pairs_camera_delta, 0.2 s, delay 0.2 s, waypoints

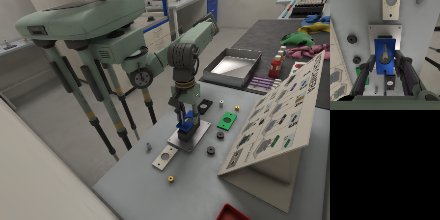R 88 29 631, 16 75 64, -79 -30 54, 47. Base. Camera 532, -16 -75 -64

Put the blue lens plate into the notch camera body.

position x=+3 y=+13 z=+11 rotation rx=-0.2 ry=+0.0 rz=+0.4 grip=-9 | base forward=+0 left=+0 turn_left=+0.0
